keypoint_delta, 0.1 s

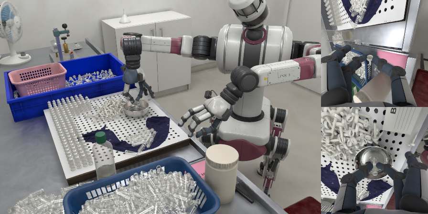R -133 583 1158, -3 100 -2, 77 3 63, 6, tips 0 -13 145, 23 78 145, 0 11 146, -23 81 144. L 105 560 840, -63 77 -15, 72 64 26, 12, tips 0 4 141, 23 -62 147, 0 -26 148, -23 -40 147. Camera 676, -2 48 88, 100 4 0

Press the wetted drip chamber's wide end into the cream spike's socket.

R500500500505501504495501496t500510495i500500500m500484493r500496501 L500500500492493497508508503t500497498i500500500m500506499r500500500
